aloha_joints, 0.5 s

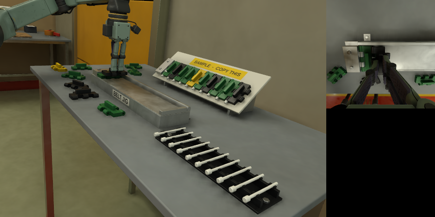R joints -33 110 76 111 66 95 -81, 608 -195 88, 0 0 -100, -1 -100 0, 9. Torso joints 587. Base. Camera 190 -1006 269, 59 73 -34, 80 -59 11
[-0.578, 1.920, 1.321, 1.945, 1.156, 1.662, -1.420, 0.08, 0.587, 0.000, 0.000, 0.000]

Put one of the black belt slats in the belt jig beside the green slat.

[-0.578, 1.914, 1.334, 1.954, 1.167, 1.650, -1.430, 0.05, 0.587, 0.000, 0.000, 0.000]
